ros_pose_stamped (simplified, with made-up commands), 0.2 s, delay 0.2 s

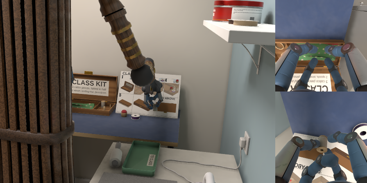R 670 -395 101, 26 -17 -95, 56 83 1, 23, tips 0 -17 177, 37 0 178, 1 25 181, 26 0 113. L 547 190 179, 14 1 -99, -77 63 -10, 34, tips 0 27 179, 27 0 179, 0 -27 179, -27 0 179. Base. Camera -1178 -740 673, 94 24 -25, 26 -97 4
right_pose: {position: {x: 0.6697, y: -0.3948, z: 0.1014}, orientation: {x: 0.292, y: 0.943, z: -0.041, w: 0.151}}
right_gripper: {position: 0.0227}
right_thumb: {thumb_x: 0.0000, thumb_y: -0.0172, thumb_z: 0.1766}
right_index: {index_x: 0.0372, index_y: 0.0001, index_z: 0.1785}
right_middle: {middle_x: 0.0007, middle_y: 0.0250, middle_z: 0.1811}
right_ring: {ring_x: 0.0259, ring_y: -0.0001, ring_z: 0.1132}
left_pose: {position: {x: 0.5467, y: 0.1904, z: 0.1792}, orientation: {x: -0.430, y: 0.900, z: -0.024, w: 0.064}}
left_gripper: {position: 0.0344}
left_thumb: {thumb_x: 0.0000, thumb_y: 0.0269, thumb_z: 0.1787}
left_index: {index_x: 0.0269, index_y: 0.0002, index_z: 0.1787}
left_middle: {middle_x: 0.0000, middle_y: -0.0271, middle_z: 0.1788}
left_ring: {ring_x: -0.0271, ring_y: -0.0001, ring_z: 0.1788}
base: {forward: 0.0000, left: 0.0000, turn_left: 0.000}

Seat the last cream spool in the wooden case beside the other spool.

right_pose: {position: {x: 0.6574, y: -0.3006, z: 0.1050}, orientation: {x: 0.294, y: 0.943, z: -0.034, w: 0.151}}
right_gripper: {position: 0.0077}
right_thumb: {thumb_x: 0.0000, thumb_y: -0.0094, thumb_z: 0.1723}
right_index: {index_x: 0.0373, index_y: 0.0001, index_z: 0.1784}
right_middle: {middle_x: 0.0008, middle_y: 0.0131, middle_z: 0.1760}
right_ring: {ring_x: 0.0258, ring_y: -0.0001, ring_z: 0.1132}
left_pose: {position: {x: 0.5468, y: 0.1910, z: 0.1791}, orientation: {x: -0.430, y: 0.900, z: -0.024, w: 0.064}}
left_gripper: {position: 0.0342}
left_thumb: {thumb_x: 0.0000, thumb_y: 0.0268, thumb_z: 0.1787}
left_index: {index_x: 0.0268, index_y: 0.0002, index_z: 0.1787}
left_middle: {middle_x: 0.0000, middle_y: -0.0270, middle_z: 0.1788}
left_ring: {ring_x: -0.0278, ring_y: -0.0001, ring_z: 0.1788}
base: {forward: 0.0001, left: 0.0000, turn_left: 0.000}
